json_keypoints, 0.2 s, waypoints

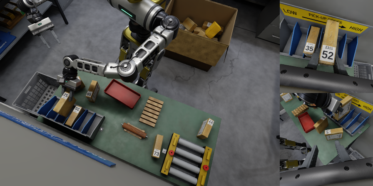R 457 -229 271, 15 71 -69, 98 -20 0, 47. L 608 7 161, 65 21 -73, 31 -95 0, 33. Base. Camera 608 490 987, -32 -23 -92, -66 75 4
{"right": {"points": [439.2, -314.5, 353.1, 423.8, -222.2, 270.8, 489.6, -235.5, 270.9]}, "left": {"points": [529.7, -18.8, 249.0, 615.9, -18.4, 161.4, 599.2, 32.0, 161.3]}, "base": [0.0, 0.0, 0.000]}

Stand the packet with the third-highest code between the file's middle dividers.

{"right": {"points": [439.4, -314.4, 353.0, 423.9, -222.2, 270.7, 489.7, -235.5, 270.8]}, "left": {"points": [547.1, -12.2, 228.8, 632.7, -9.7, 141.4, 617.7, 36.1, 141.2]}, "base": [0.0, 0.1, 0.000]}
